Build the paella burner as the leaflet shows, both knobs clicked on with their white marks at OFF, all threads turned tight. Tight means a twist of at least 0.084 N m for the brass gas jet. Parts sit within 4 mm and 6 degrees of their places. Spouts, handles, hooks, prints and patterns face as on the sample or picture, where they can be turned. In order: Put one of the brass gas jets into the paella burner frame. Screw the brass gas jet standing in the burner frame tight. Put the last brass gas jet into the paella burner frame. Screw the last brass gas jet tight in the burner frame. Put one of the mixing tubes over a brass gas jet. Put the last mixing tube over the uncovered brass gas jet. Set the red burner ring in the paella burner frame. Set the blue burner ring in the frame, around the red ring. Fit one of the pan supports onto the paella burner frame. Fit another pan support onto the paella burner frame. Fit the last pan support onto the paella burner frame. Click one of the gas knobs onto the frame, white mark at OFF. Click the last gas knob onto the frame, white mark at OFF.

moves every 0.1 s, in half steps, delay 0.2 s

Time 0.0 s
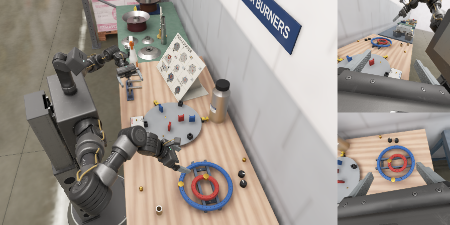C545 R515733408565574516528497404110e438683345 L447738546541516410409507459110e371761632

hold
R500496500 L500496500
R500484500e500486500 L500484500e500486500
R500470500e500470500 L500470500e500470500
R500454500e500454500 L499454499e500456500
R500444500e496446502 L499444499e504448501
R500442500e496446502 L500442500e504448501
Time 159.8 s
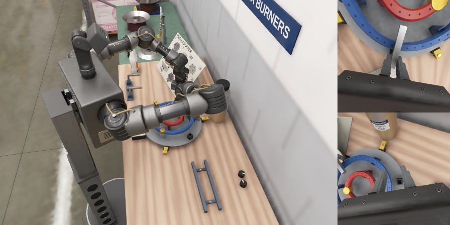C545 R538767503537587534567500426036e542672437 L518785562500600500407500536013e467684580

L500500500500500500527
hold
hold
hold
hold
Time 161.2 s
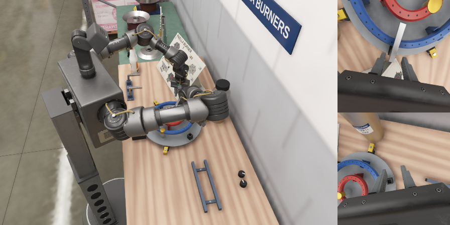C545 R545766489540587528557500418036e543671425 L517779563499600500404499529040e466680582

R562500388499530499500 L478488518500458506500
R561502392500530497500 L476490519499456504500
R550506410500526497500 L475492520502456504500
R535506434500520497500 L474492522502458504500
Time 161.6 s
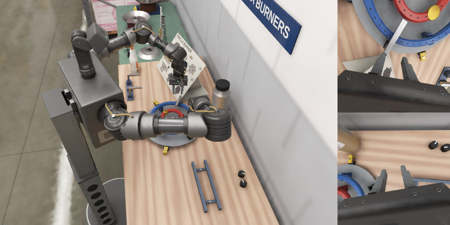C545 R557766467545587519539500408036e542674403 L513775566497600500400497502040e464679586

R520504461499512499500 L474494522502458504500
R508502483500506500500 L475494523502456504500
R501502496 L475496523503456506500
L475494520503458506500
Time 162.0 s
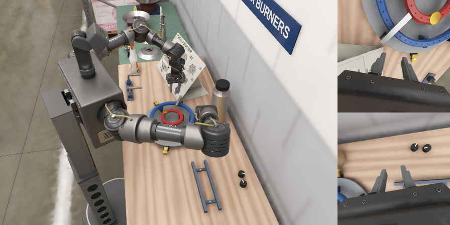C545 R565766453548587513526500403036e539677391 L508774570494600499404494473040e460680591

R500500500 L475496520503458506500e486492514
L475496520504458504500e485484516
L475496520504458504500e485488516
L475494520504458504500e485494516
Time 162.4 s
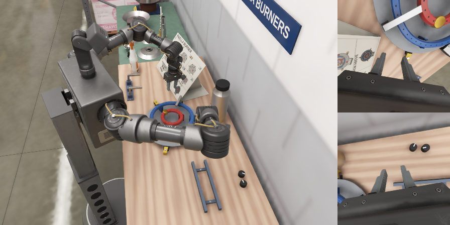C545 R565767452548587512525500403036e539677390 L503773574491600498416491446040e457680595

L474498522503458506500e483496517
L474496522503458506500e485484513
L475496520504458504500
L475496520506456506500
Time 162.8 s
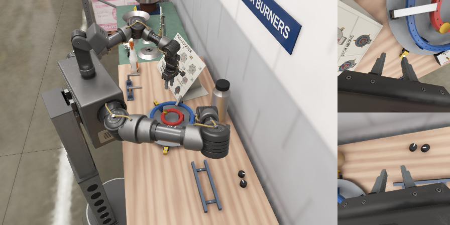C545 R565767452548587512525500403036e539677390 L499772578489599498436491424040e454678598

L475496520506456506500
L474498522506458506500
L475498520506458506500e485490513
L475498520506458506500e486488512
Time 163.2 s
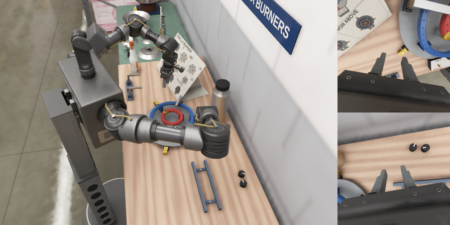C545 R565767452548587512525500403036e539677390 L494772582486599498461492408040e451677601

L475496520507458504500e486492512
L474498519507458504500e482500516
L474498522507458504500e483504515
L474498522506458506500e483490512
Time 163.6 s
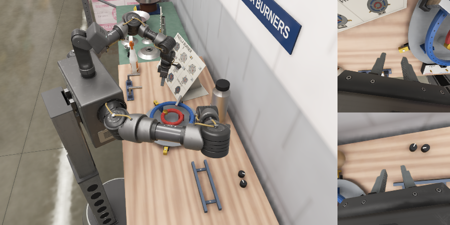C545 R565767452548587512525500403036e539677390 L489771587483599497489495401040e448675604

L474500522507458507500e487486507
L475498520509460505500
L476498519509460505500
L475498520509458505500
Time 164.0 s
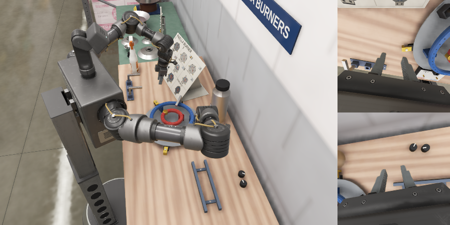C545 R565767452548587512525500403036e539677390 L484771591481598497518500402040e445674606

L474500522509458505500
L474500522509458505500e485494510
L475500520509458505500e489488506
L475498520509458505500e487490507
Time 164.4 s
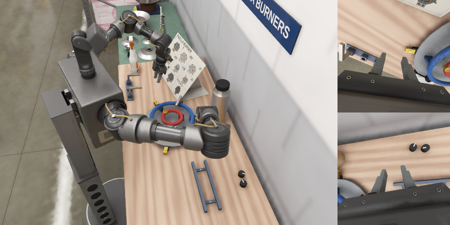C545 R565767452548587512525500403036e539677390 L479771595478597497545507411040e441675609

L475498520510460507500
L474500522511460505500
L475500520511460505500
L474500522511458505500e487496507
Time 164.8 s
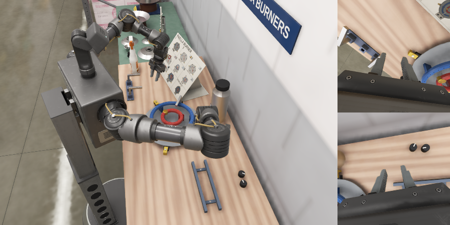C545 R565767452548587512525500403036e539677390 L474771599475597496568514428040e439673611

L474500519510458507500e492490503
L474500519511460505500e485492507
L481500515509468505500e487498507
L489500509506482503500
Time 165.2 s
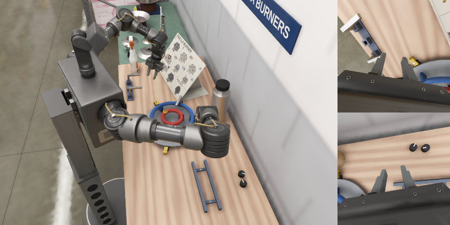C545 R565767452548587512525500403036e539677390 L469771603473596496584522451040e436673613

hold
hold
L500500500
L499500501500498500500
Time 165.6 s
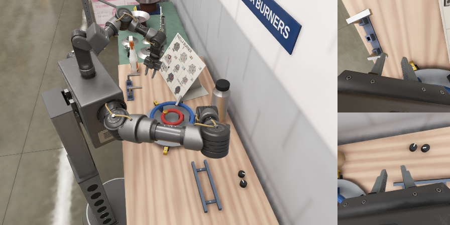C545 R565767452548587512525500403036e539677390 L466771605471596496590525465040e434673613

L490500507504484501500
L481500515509470505500
L475502520511462505500
L474502522513460507500
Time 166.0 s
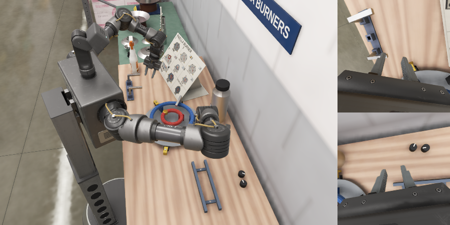C545 R565767452548587512525500403036e539677390 L465771606471596496592527471040e434673614

L474502522513460507500e486490506
L474500519513460507500e493488502
L474500519513460507500e486492506
L474500519514460505500
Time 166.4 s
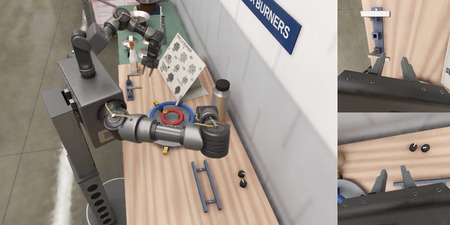C545 R565767452548587512525500403036e539677390 L460771610468595495595532499040e431674616

L474502522514460505500
L475502520514460505500
L475502520514460508500
L475502520516460507500
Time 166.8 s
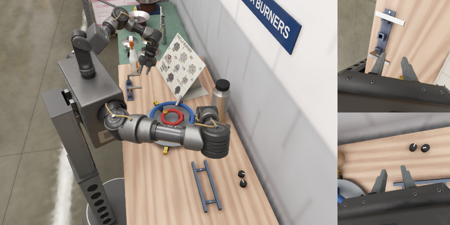C545 R565767452548587512525500403036e539677390 L455771614466594495590534528040e428673617

L475504520516460507500e492494503
L474504519516460507500e493490502
L474502519516460507500e492496503
L474502519516460507500e489504506
